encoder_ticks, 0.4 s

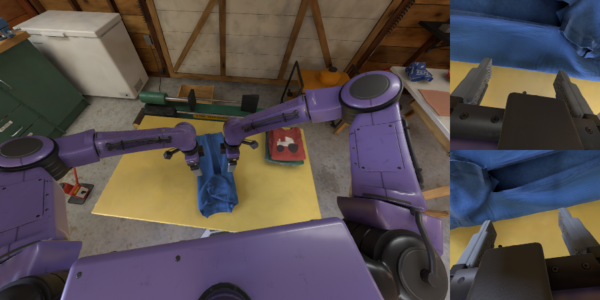R joints 109 24 50 106 -61 -60 -3, 444 -75 70, -1 7 -100, 100 0 -1, 94. L joints 91 33 70 106 -70 -78 5, 444 68 71, -1 -9 -100, -100 0 1, 94. Torso joints 779. Base. Head -8 58. Camera 119 -10 681, 53 -7 -85, -14 -99 0
3288,2325,2612,3256,1348,1367,2017,94,3083,2425,2845,3255,1246,1156,2108,94,779,0,0,2048,1958,2707

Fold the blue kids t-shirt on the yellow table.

3192,2273,2634,3065,1385,1353,1905,94,3025,2361,2858,3070,1254,1179,1984,94,780,0,0,2048,1958,2706
